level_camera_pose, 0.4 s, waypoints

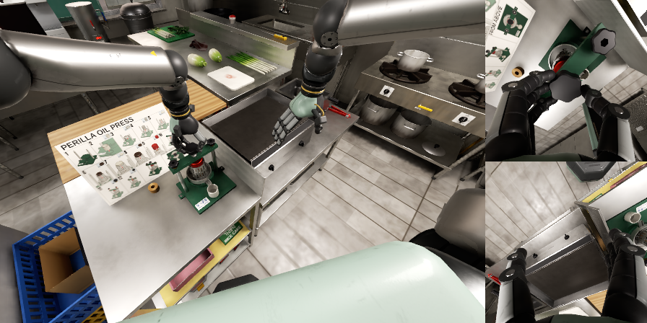R 183 394 440, 0 100 0, -97 0 -24, 126, tips 0 -75 145, 23 74 147, 0 74 147, -23 74 147. L -193 480 458, 0 100 -1, 98 0 -20, 46, tips 0 31 145, 23 -25 146, 0 -33 147, -23 -20 145. Base. Camera 726, 0 78 63, 100 0 0
R546599360500600500403500476126t500500500i500500500m500500500r500500500 L452620364500600499598500480046t500500500i500500500m500500500r500500500 B500500500

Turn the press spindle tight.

L452620365500600499597500478050t500502500i500498501m500498500r500498500
